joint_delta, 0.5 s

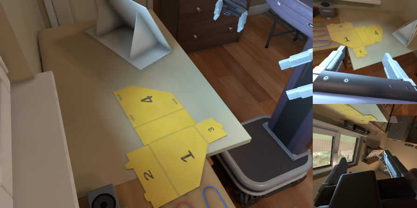R joints 71 50 39 119 -112 -63 129, 263 -195 202, 61 75 -26, -77 50 -40, 94. L joints 40 -11 67 121 -74 -57 -170, 353 199 267, 71 -45 -54, -47 -88 11, 94. Torso joints 780. Base. Camera 869 553 729, -26 -63 -73, -92 38 0

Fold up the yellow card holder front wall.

R497500500500503499499500 L500502500498499500501500 B519511485
